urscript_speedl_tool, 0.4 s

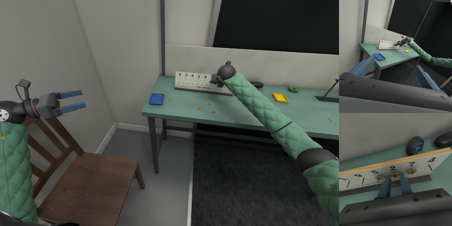R 318 459 822, 14 67 73, 98 0 -19, 24. L -343 324 451, 85 7 53, 53 -12 -84, 110. Camera 543, 1 66 75, 100 -1 0

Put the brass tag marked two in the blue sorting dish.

speedl(in_tool([-0.004, 0.001, -0.007, 0.00, 0.00, 0.00]), a=5) # right
rq_move(213) # right
speedl(in_tool([0.000, 0.000, 0.000, 0.00, 0.00, 0.00]), a=5) # left
rq_move(0) # left
